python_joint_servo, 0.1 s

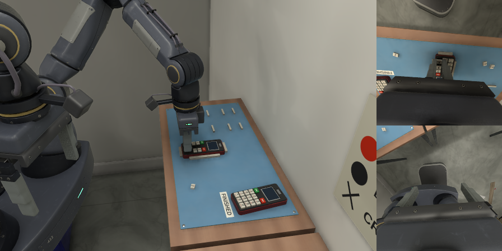R joints -15 -2 21 114 -16 80 41, 285 -120 218, 0 0 -100, 0 -100 0, 110. L joints 26 32 37 107 -46 60 -127, 438 213 40, -1 0 -100, -29 96 0, 13. Torso joints 523. Base. Camera 559 -406 533, -15 81 -56, 99 17 -3
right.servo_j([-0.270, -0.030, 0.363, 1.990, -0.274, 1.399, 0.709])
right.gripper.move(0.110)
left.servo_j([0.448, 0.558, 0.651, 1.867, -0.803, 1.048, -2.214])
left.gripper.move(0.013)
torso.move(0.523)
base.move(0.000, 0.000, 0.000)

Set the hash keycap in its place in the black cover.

left.servo_j([0.447, 0.566, 0.644, 1.870, -0.811, 1.038, -2.205])
left.gripper.move(0.008)
